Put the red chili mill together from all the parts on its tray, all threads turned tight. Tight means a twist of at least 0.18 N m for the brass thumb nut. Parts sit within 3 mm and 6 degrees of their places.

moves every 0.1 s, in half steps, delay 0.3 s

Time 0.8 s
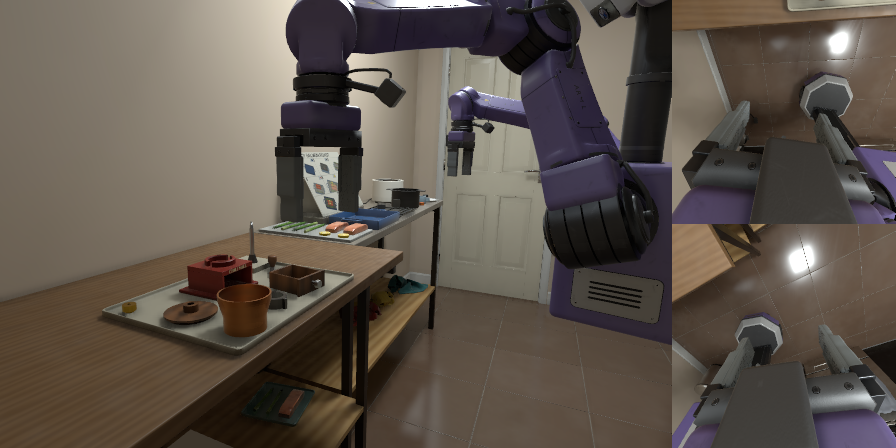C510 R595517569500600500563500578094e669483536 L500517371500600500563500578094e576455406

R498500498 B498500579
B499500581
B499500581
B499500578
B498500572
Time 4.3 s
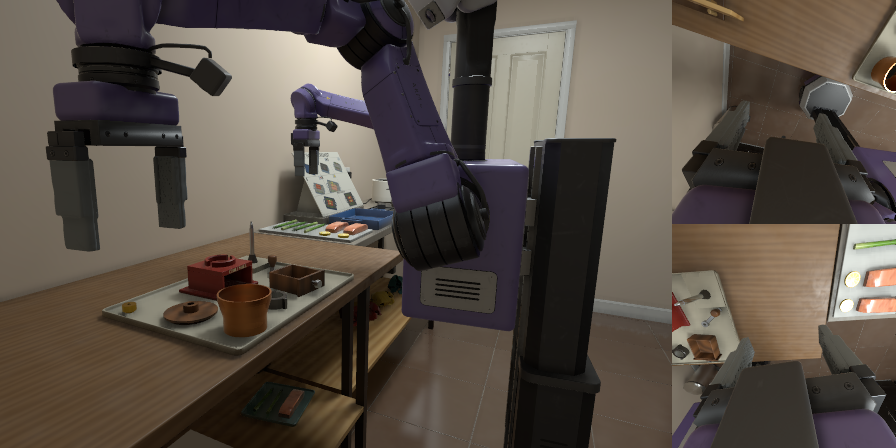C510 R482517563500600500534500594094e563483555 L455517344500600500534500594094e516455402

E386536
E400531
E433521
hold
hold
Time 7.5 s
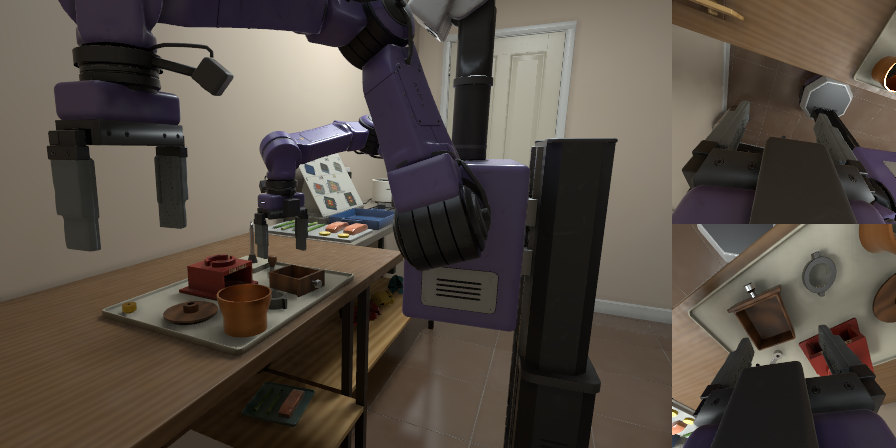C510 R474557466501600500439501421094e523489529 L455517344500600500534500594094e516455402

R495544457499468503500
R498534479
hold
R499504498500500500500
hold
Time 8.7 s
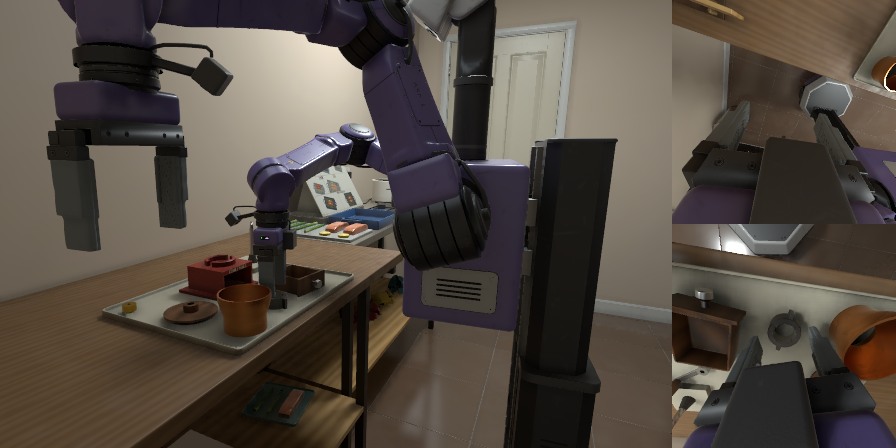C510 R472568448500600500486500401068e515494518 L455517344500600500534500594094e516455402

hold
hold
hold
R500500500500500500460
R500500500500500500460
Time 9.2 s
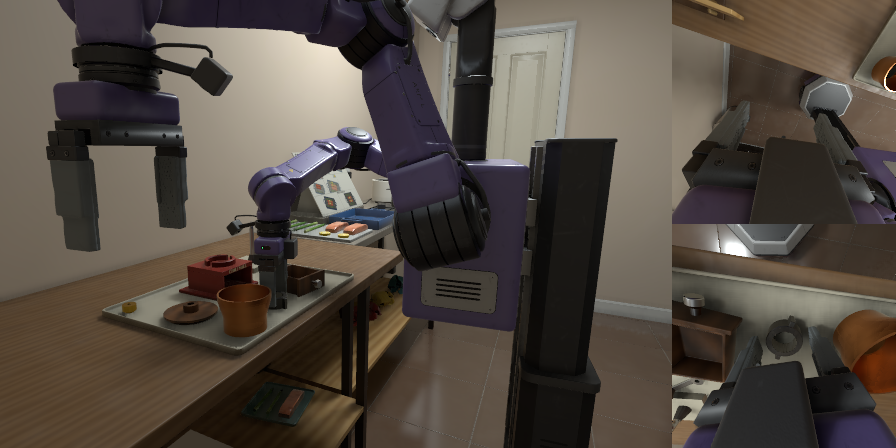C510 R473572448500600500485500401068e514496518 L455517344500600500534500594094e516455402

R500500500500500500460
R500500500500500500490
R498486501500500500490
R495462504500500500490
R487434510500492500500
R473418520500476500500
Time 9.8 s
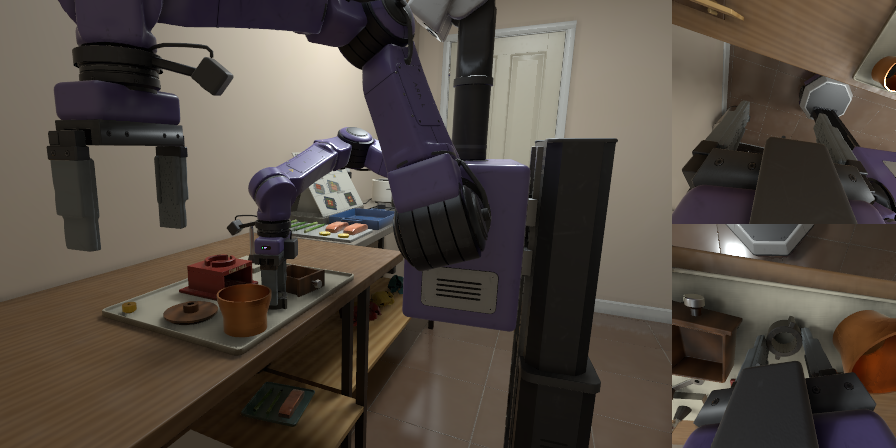C510 R473572448500600500485500401049e514496518 L455517344500600500534500594094e516455402

R461420527500452500500
R453436532500426500500
R448452536500406500500
R440462544500396500500
R435462548500392500500
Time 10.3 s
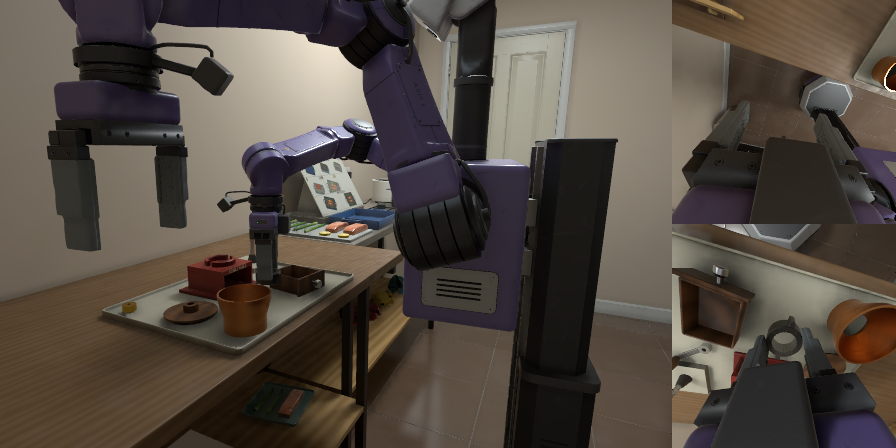C510 R467558452500600500507500400049e517490518 L455517344500600500534500594094e516455402

R432462550500392500500
R430462550500392500500
R429462548500392500500
R435466546500392500500
R445474540498394501500
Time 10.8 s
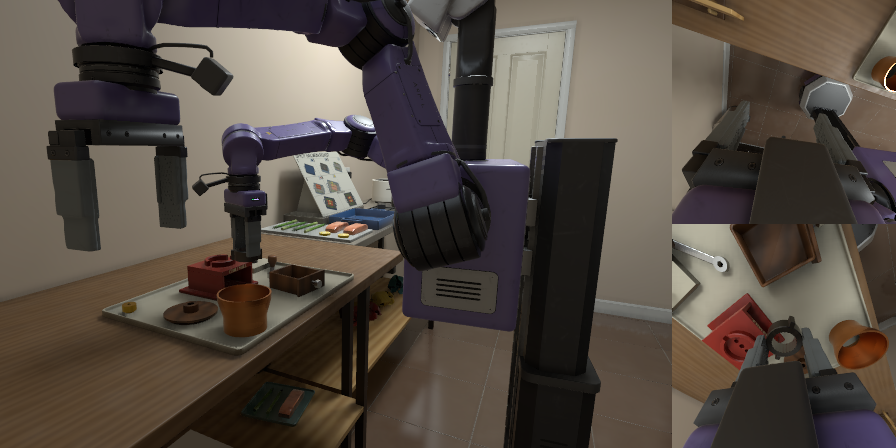C510 R455550460501600500569499428049e517489517 L455517344500600500534500594094e516455402

R455490533499408503500
R460508529501434502500
R469528524501462502500
R478542515
R490542506500494500500
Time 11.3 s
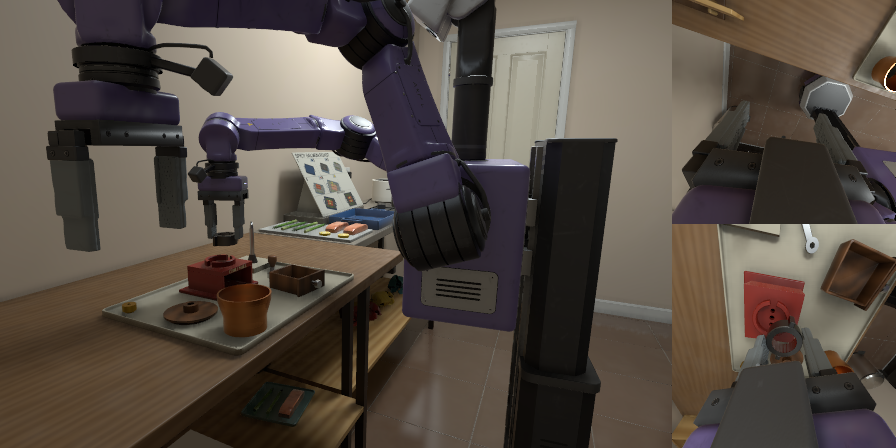C510 R442545469501600500600499493049e515490512 L455517344500600500534500594094e516455402

hold
R500510500
hold
hold
hold
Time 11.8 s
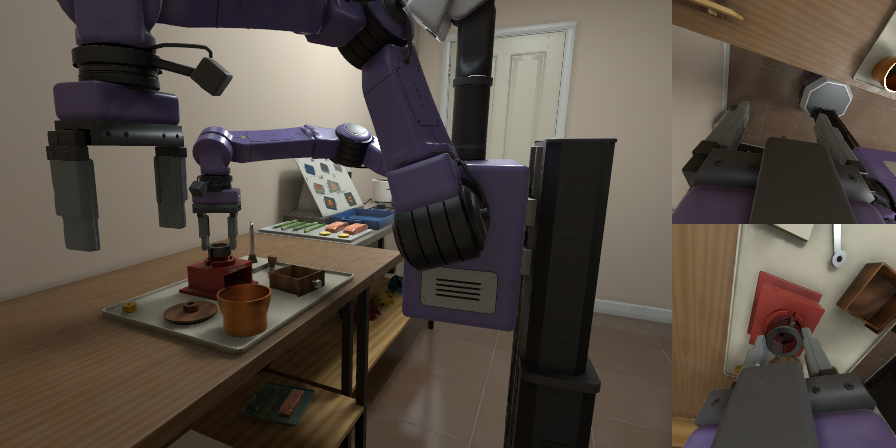C510 R439552472501600500600499505049e513494511 L455517344500600500534500594094e516455402

R501500502
R501502502500498500500
R501504502
R500506500500496500500
R500508500
R500510500
R500512500
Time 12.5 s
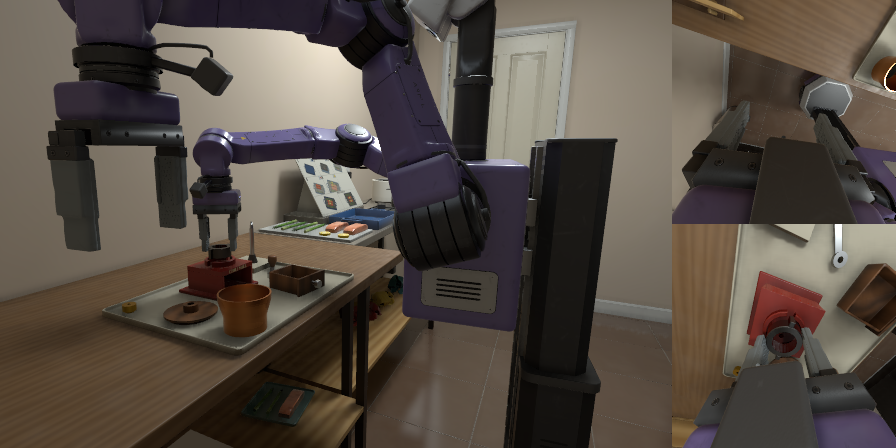C510 R439553472501600500600499506049e513495511 L455517344500600500534500594094e516455402

R501512502
R501512502
R500514500
R500512500
hold
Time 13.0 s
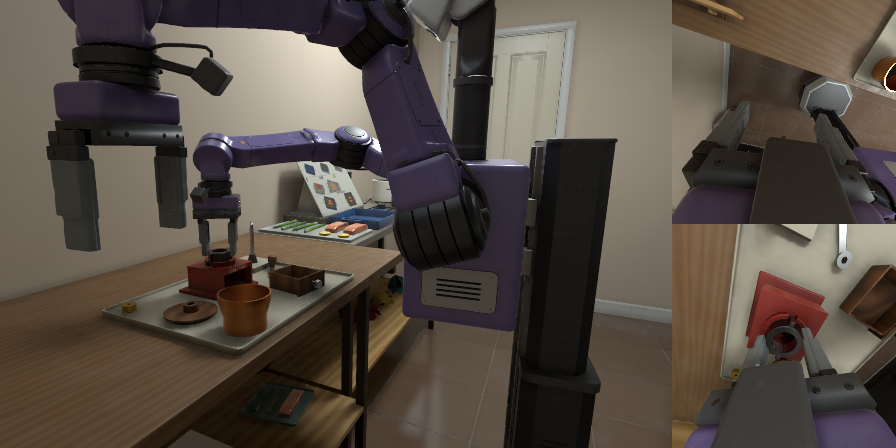C510 R439556472501600500600499507049e512496511 L455517344500600500534500594094e516455402

hold
R502502499500500500513
hold
hold
hold
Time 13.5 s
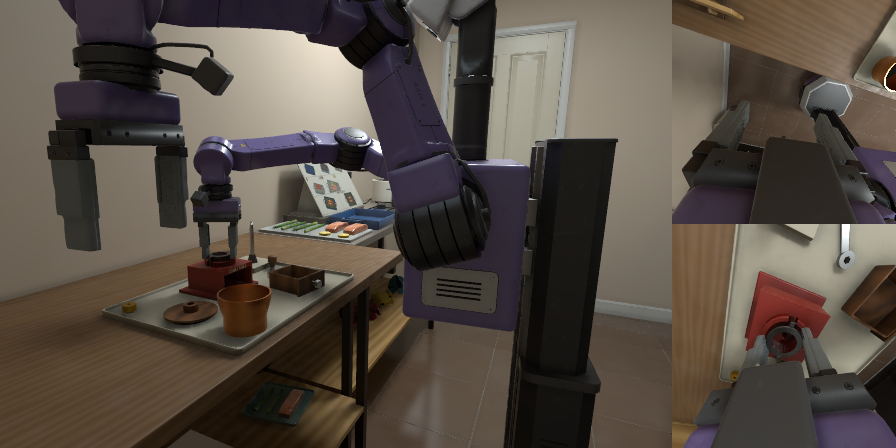C510 R439557472500600500600500507049e512497512 L455517344500600500534500594094e516455402

R501496502
R500476506
R502452516500496500500
R510440550500476500500
R520438587500454500474
R526444621500436500500
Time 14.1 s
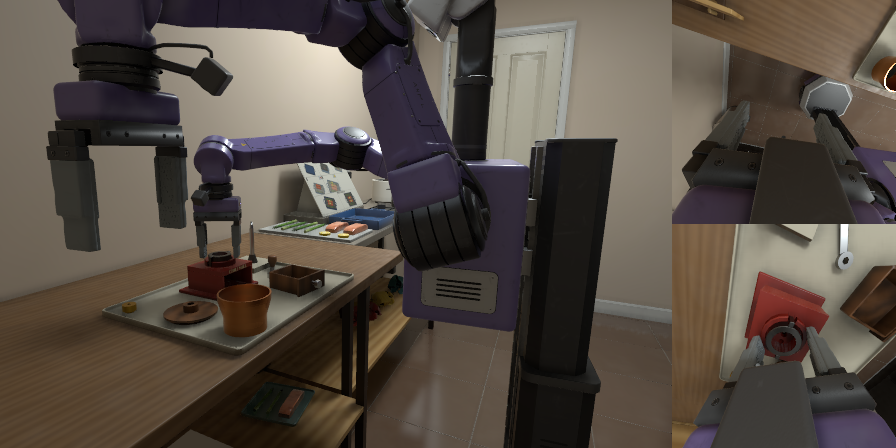C510 R439554473500600500600500507062e513495512 L455517344500600500534500594094e516455402

R529444635500430500500
R530446641500426500500
R530448637500428500500
R528464620499436498500
R522484597501448497500
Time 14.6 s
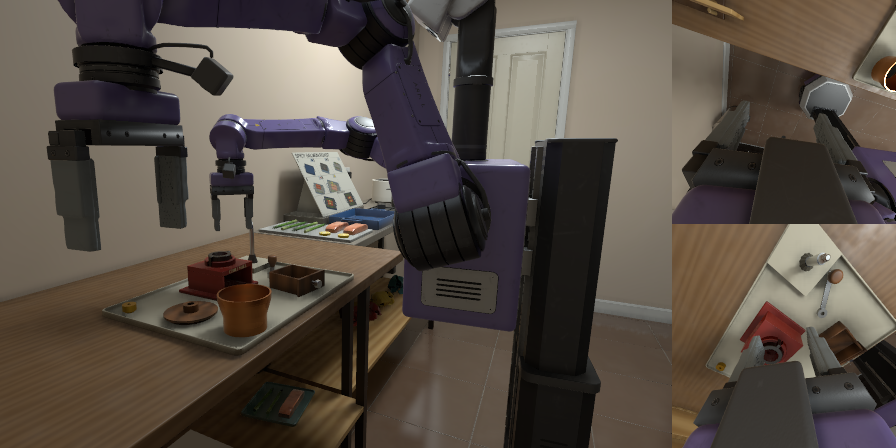C510 R444542495499600500588501547062e522488526 L455517344500600500534500594094e516455402

R515514563501466497500
R505532534
R501532513
hold
hold
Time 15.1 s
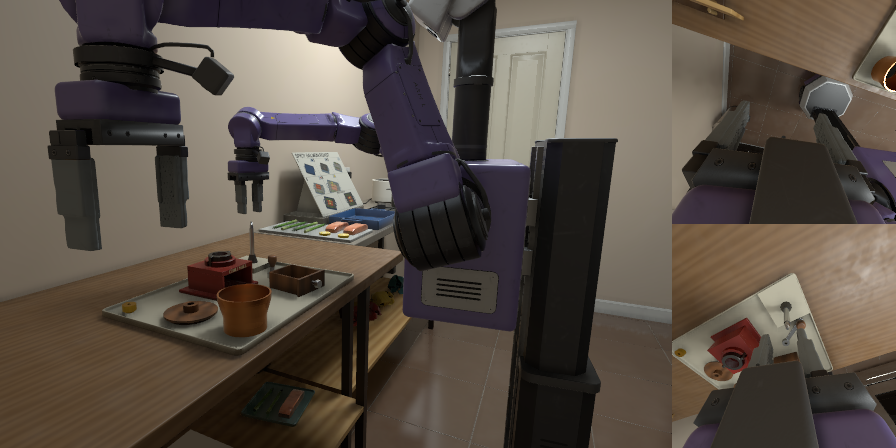C510 R448540514500600499567500574036e529487535 L455517344500600500534500594094e516455402

hold
hold
R503526501
R503552501
R503576501
R501582502
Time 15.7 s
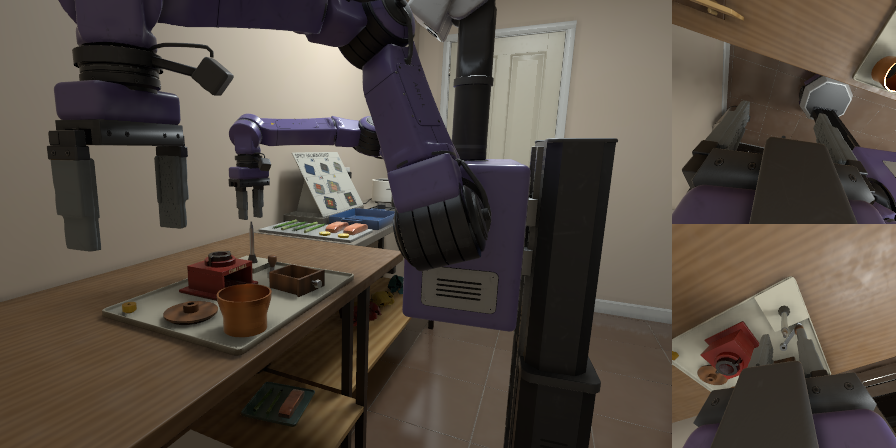C510 R448542515500600500567500574036e529488536 L455517344500600500534500594094e516455402

R500576500
R502564499
R501538497
R502518499
R500504500
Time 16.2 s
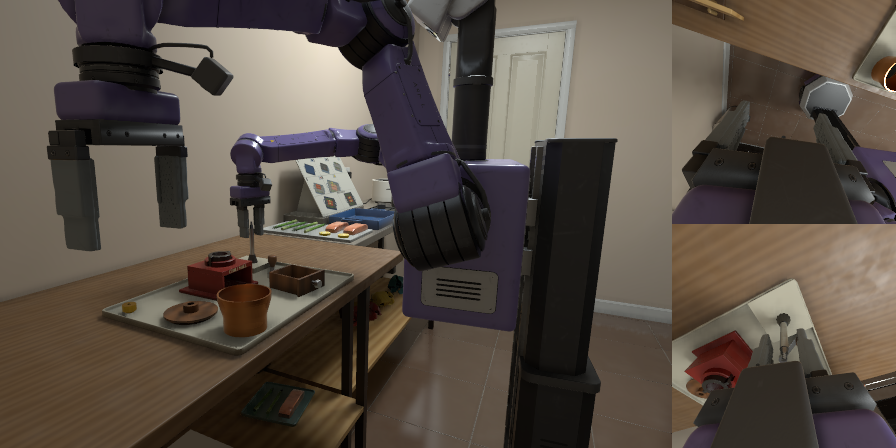C510 R448556515501600500567500574036e528494539 L455517344500600500534500594094e516455402

hold
hold
R500500500501500502464
hold
hold
hold
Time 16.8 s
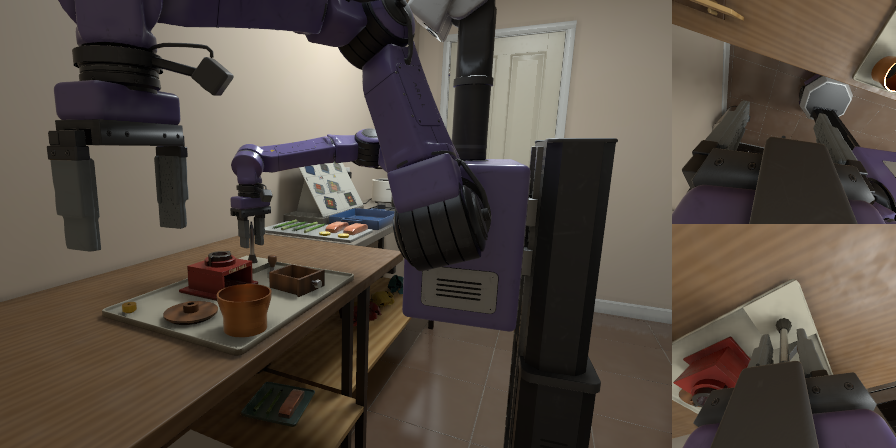C510 R448561515501600500567500574036e528496540 L455517344500600500534500594094e516455402

R499484498
R498458494
R493434468500498500500
R486422428500496500500
R478420388499494498500
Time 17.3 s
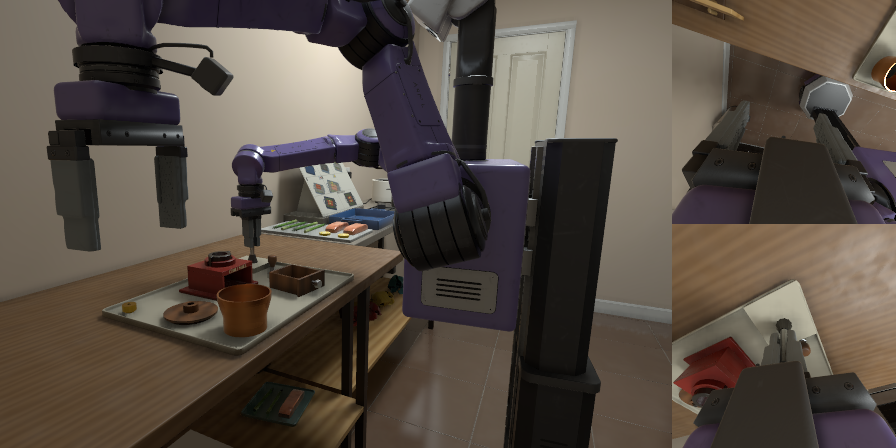C510 R448561515500600500567500574011e528496540 L455517344500600500534500594094e516455402

R471422367499492498500
R470424359500492500500
R471426361500492500500
R476444372500492500500
R479474390
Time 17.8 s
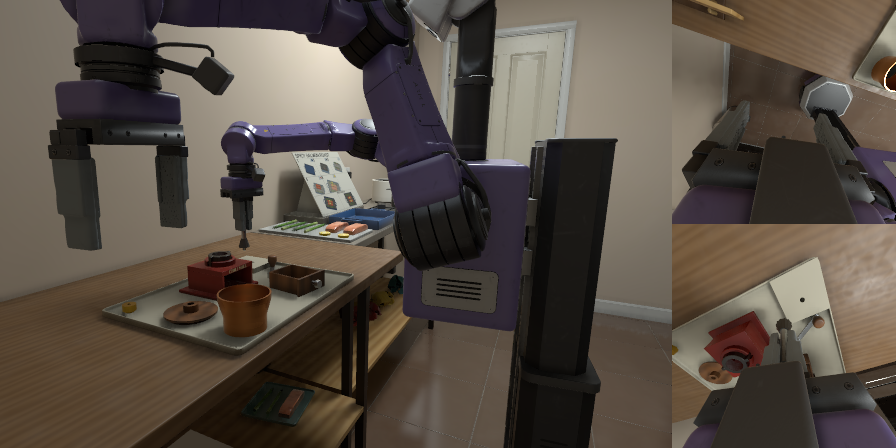C510 R445546500501600500565500576011e523490529 L455517344500600500534500594094e516455402

R485508420498494501500
R489536453
R495540483
R498528496
hold
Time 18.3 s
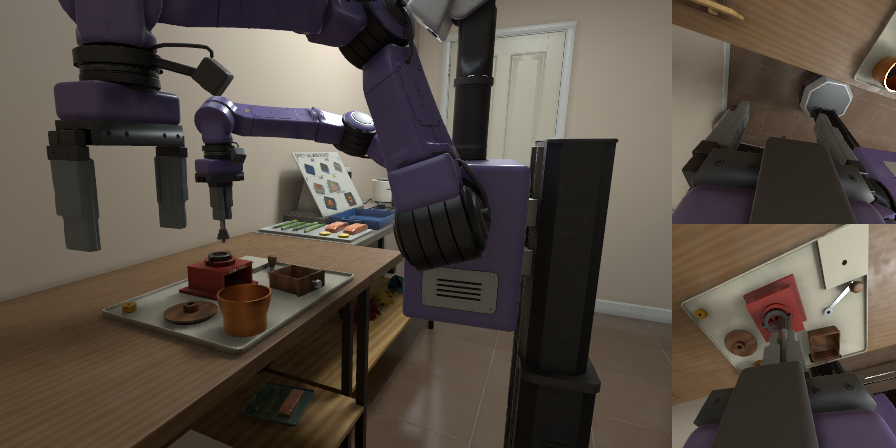C510 R439537473501600500560499580011e515489508 L455517344500600500534500594094e516455402

hold
hold
hold
R501502502
R501506502
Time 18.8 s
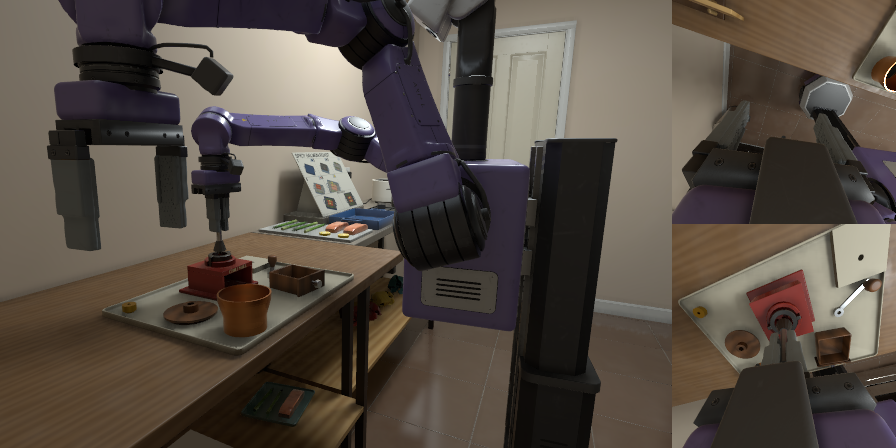C510 R439542472501600499560500580011e514491509 L455517344500600500534500594094e516455402

R502510499
R502512499
R500512500
R500512500
R500510500
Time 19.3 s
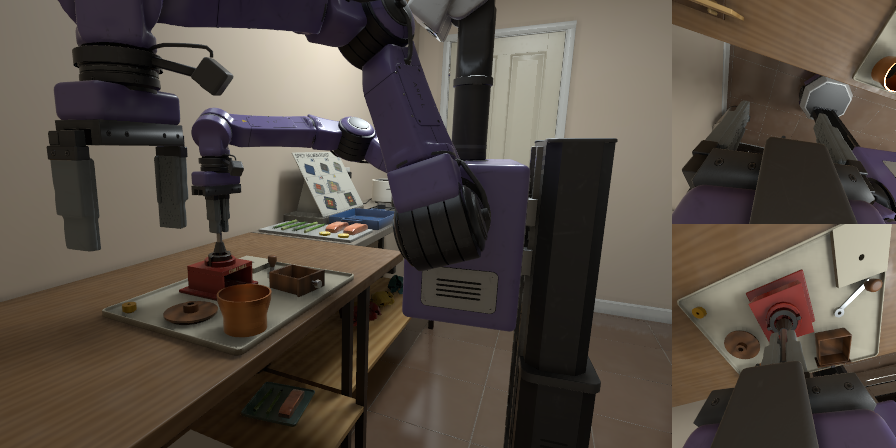C510 R439543472501600499560500580011e514491509 L455517344500600500534500594094e516455402

R500514500
R500500500
hold
hold
hold
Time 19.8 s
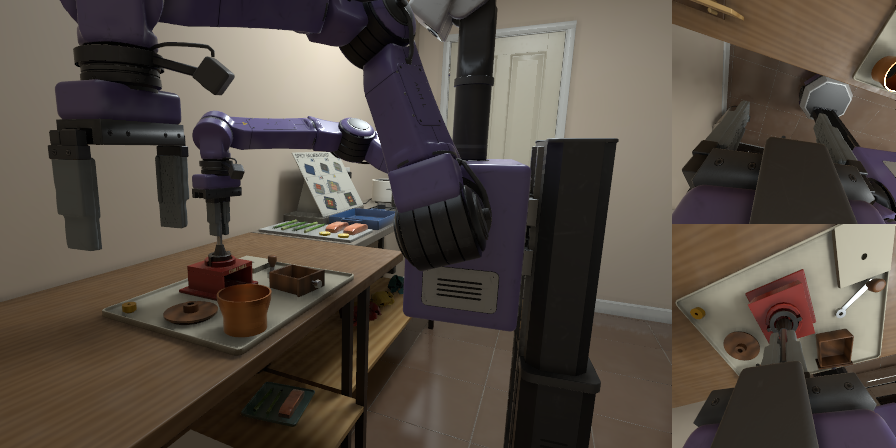C510 R439544472500600499560501580011e514491510 L456517344500600500534500594094e516455402

hold
hold
hold
R498498501
R498496501
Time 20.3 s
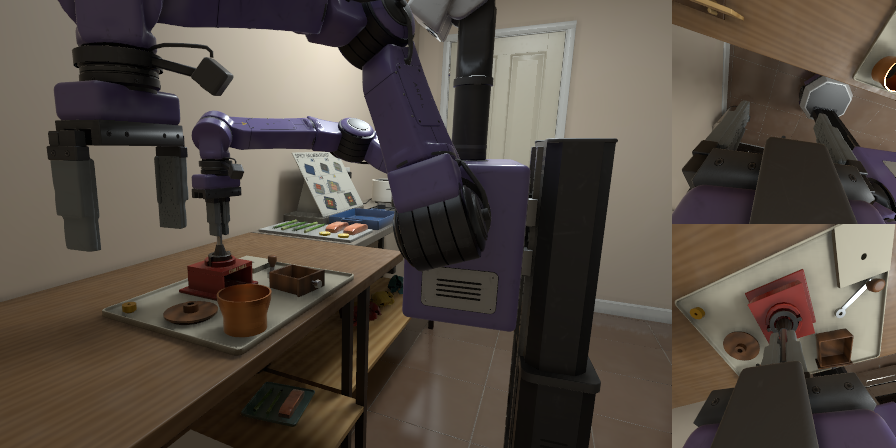C510 R439544472501600499560500580011e514491509 L455517344500600500534500594094e516455402

R499498503
R501502502
R501506502
R500508500
R500508500
R500510500
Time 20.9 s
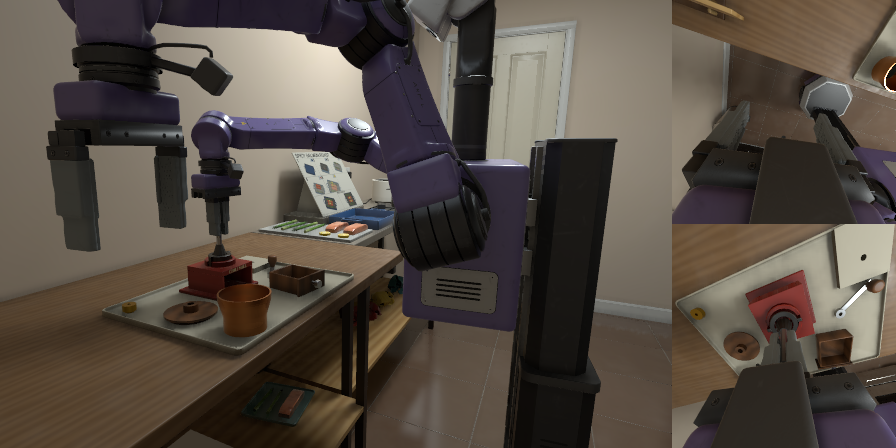C510 R439544472501600499560500580011e514491509 L455517344500600500534500594094e516455402

R500512500
R500512500
R500512500
R502512499
R502512499
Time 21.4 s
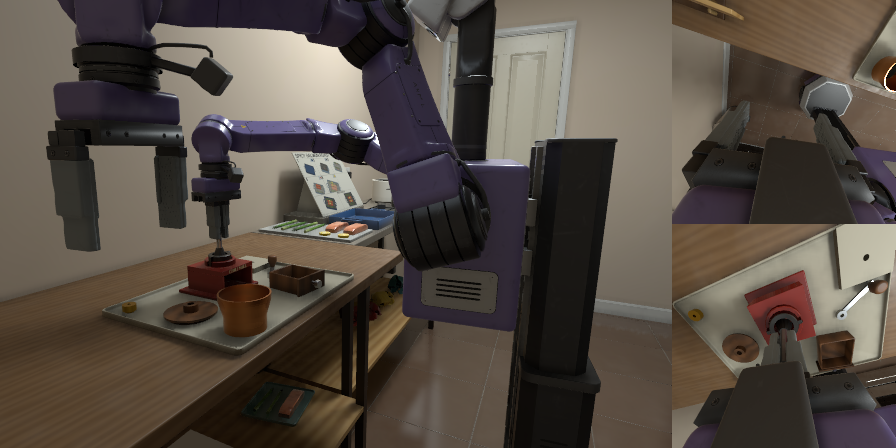C510 R439546472501600499560500580011e513492510 L455517344500600500534500594094e516455402

R502512499
R500508500
hold
hold
hold
